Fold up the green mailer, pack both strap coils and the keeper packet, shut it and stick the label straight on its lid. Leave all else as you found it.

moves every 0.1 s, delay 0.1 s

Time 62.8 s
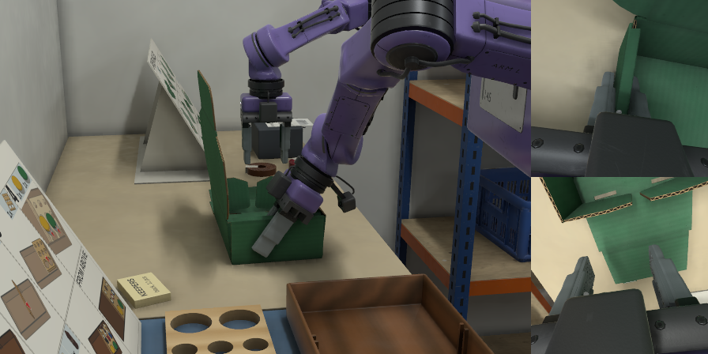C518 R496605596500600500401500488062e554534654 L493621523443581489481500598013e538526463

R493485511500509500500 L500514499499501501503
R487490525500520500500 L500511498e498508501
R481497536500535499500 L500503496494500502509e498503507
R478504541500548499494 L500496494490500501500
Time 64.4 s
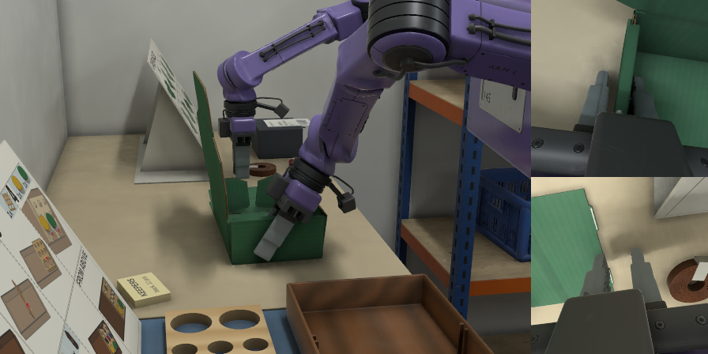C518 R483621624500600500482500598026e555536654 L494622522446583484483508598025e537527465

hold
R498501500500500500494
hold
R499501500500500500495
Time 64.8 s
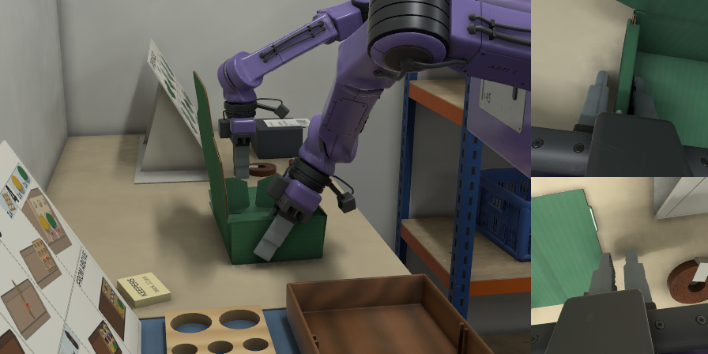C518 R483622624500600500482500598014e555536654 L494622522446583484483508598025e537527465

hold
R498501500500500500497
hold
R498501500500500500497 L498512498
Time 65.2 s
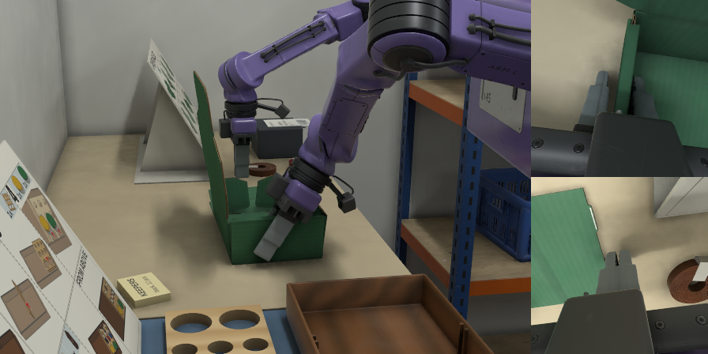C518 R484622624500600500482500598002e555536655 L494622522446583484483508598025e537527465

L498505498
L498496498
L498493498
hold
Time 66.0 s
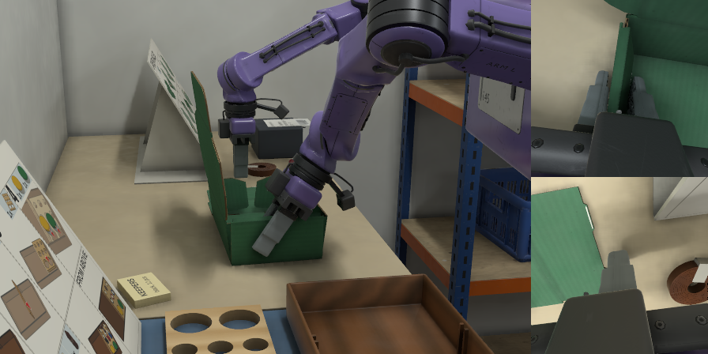C518 R483622624500600500482500598000e555536655 L493620523443581486481504598026e538525465

L498503502
L499504497501500501496
L500506496
L500510496500500500496
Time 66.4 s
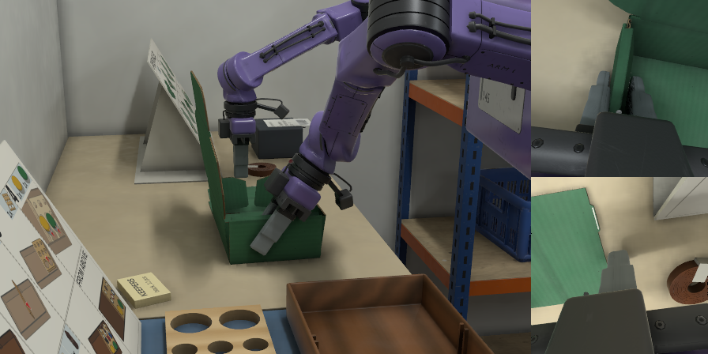C518 R483622624500600500482500598000e555536655 L492620524442581489481500598023e538526465

L500512497
L500513498e497511502
L500508498
L500501497
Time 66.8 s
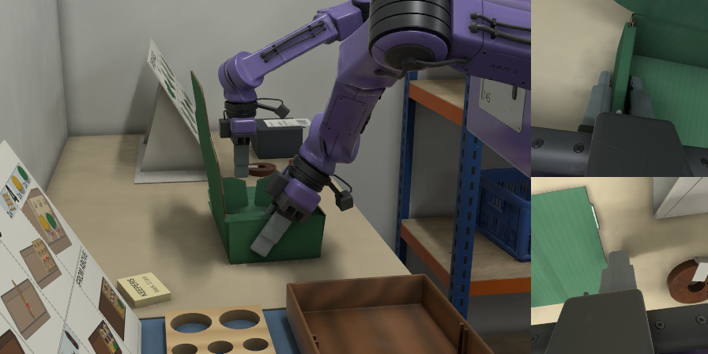C518 R484622624500600500482500598000e555536655 L492621524443582489481500598020e537526464

L499499497
L499498498499500502490
L499499498499500502490
L500500499499500502491
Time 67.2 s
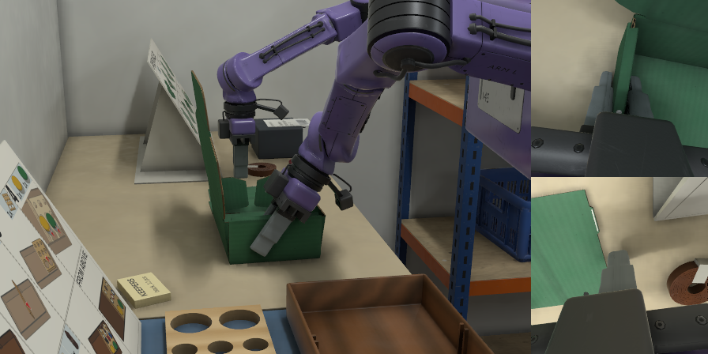C518 R483622624500600500482500598000e555536655 L492621523444582489481500598014e538526463

L499501500499500502493
L499501500500500501493
L499501500500500501494
hold
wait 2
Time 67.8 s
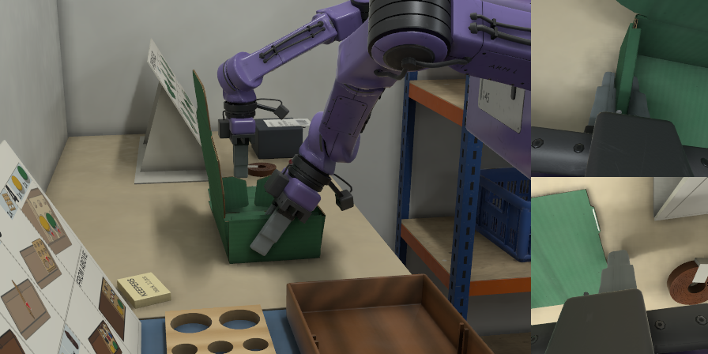C518 R483622624500600500482500598000e555536655 L492621523443582489481500598013e538526463

hold
L499505500500500501504
L499509500
L500513500
L500515500
L500516500
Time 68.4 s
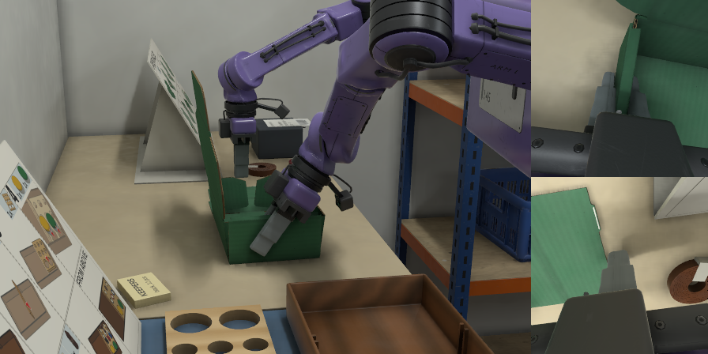C518 R484621624500600500482500598000e555536655 L492621523443582489481500598013e538526463

hold
hold
L500515500499500502510
L500514500499500502503
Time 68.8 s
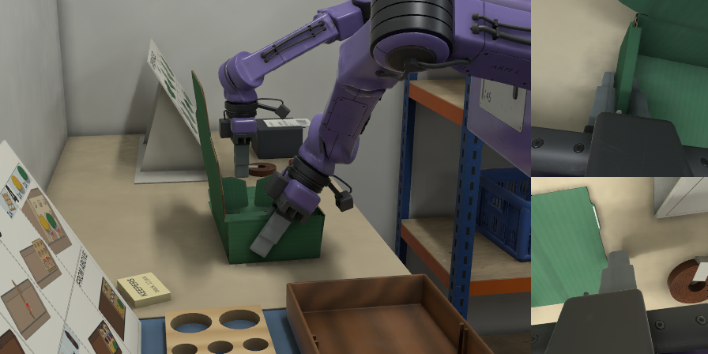C518 R484622624499600500482500598000e555536655 L492621523444582490481500598015e537526464

L499511499498500502500
L500503497494500502509
L500496494489500502500e499496513
L500499494
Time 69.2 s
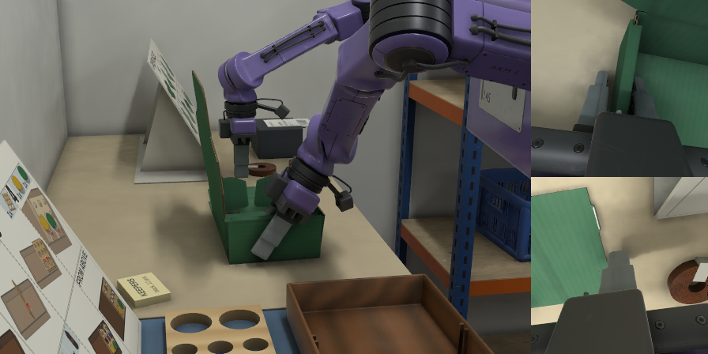C518 R483622624500600500482500598000e555536655 L493622523445583489482501598025e538527463

L499505496492500503500
L499512498
L500516499
L500517499
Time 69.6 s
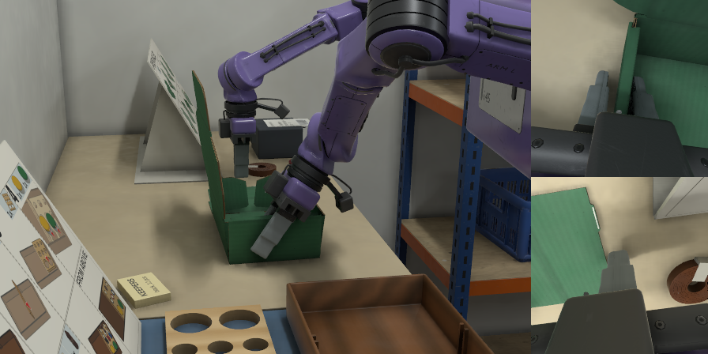C518 R484621624500600500482500598000e555536655 L493621522444581483482508598025e537526466

R498502500
L500514498498499502500
hold
L499513498
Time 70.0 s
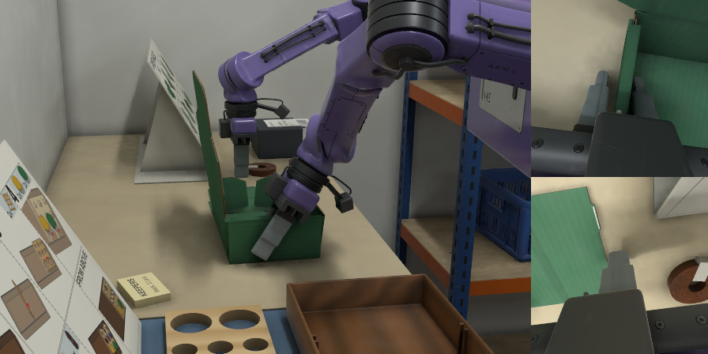C518 R484622624500600500482500598000e555536655 L493622523446583484482508598025e537526466

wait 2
L499508499
L498505500498499504494
L498504500
L498504499497499504494
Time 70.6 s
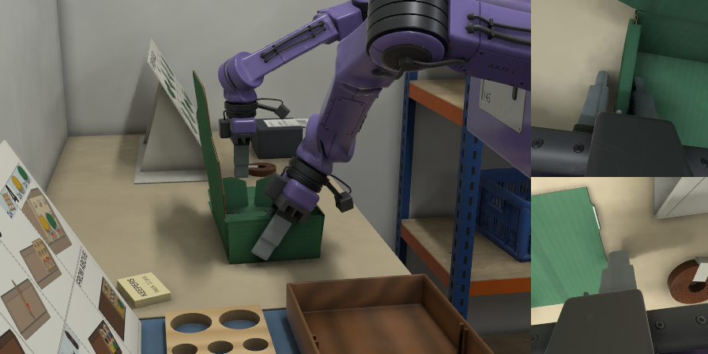C518 R483622624500600500482500598000e555536655 L493622523446583484482507598022e537526466

L498505499497499504494
hold
L499505499498500503494
hold
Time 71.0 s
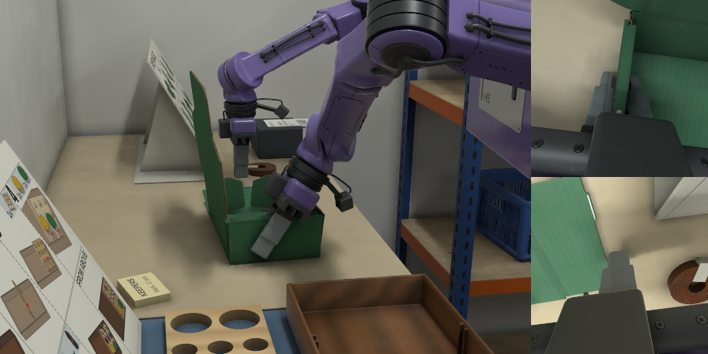C518 R483622624500600500482500598000e555536655 L493622523446582484482507598017e537526466

hold
L499506499497500503500
L499508499497500503494
L499510499
L499513499
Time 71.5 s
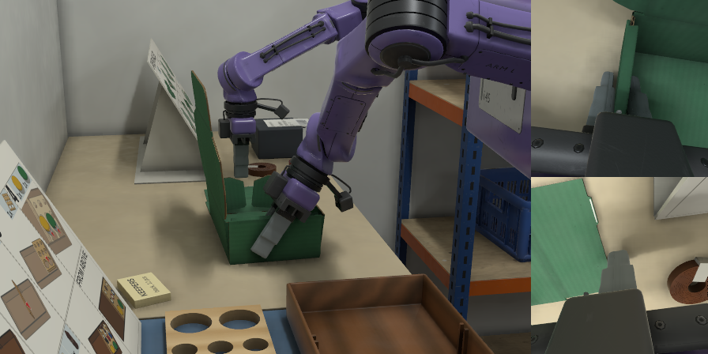C518 R483622624500600500482500598000e555536655 L493622523446582484481507598015e537526466

L499515499
hold
hold
hold
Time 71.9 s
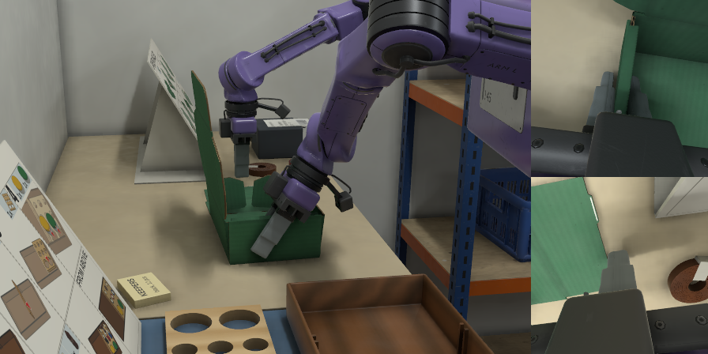C518 R484621624499600500482500598000e555536655 L493622523445582484481506598015e537526467

hold
L499515499
L498515500496500503510
L498515500496500503505
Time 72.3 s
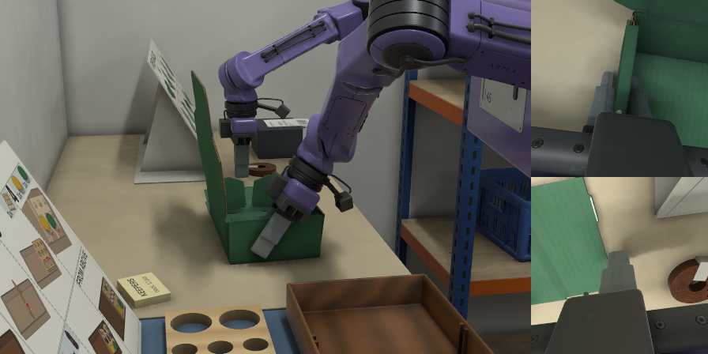C518 R484621624499600500482500598000e555536655 L493622523445582484481506598017e537526467

L498514500497500503500
L498515500
L498516500
hold
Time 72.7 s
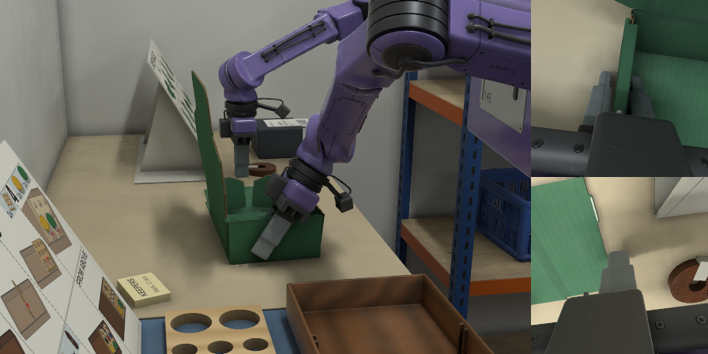C518 R484621624499600500482500598000e555536655 L493622523446583484482507598020e537526467

L498516499
L498516499
hold
hold
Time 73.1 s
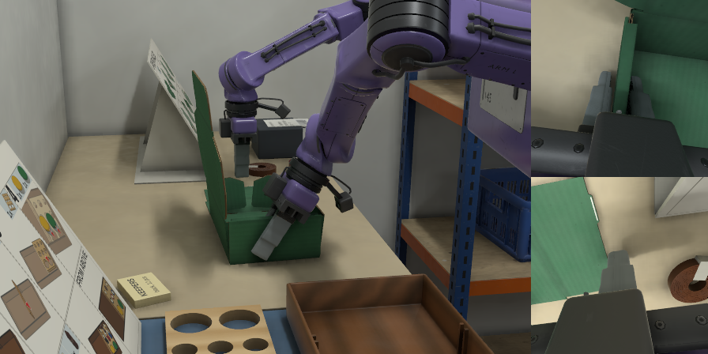C518 R484621624499600500482500598000e555536655 L493623523447583485482507598020e537527466

L498505500496499505506e498504508
L497496501
L497495501
hold
